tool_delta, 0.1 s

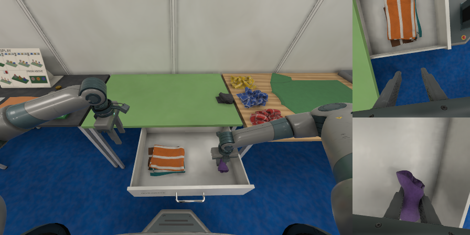R 271 771 318, 14 99 0, 99 -14 2, 31. L -263 515 342, 0 100 1, 1 1 -100, 51. Base. Head 0 48. Camera 1468, 0 75 67, 100 0 0

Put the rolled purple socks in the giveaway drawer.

R497497524500500500499 L500500500 B500500500
